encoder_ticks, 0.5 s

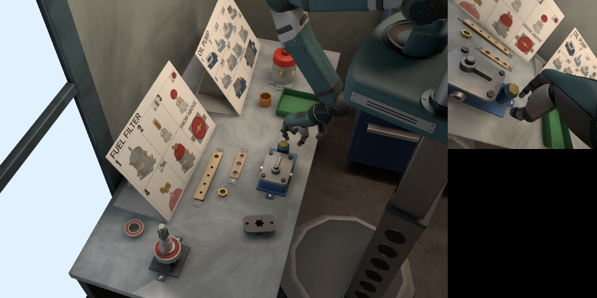R joints -3 98 122 -77 0, 305 27 79, 0 0 -100, 100 5 0, 17, tips 16 24 125, 15 68 125, 6 43 74. Torso joints 981. Camera -69 938 1207, 37 -52 -77, -83 -56 -2
2018,3160,3440,1169,2046,17,16,24,125,15,68,125,6,43,74,981

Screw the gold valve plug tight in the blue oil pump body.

2000,3139,3423,1211,2054,23,15,20,125,15,73,125,6,43,74,981
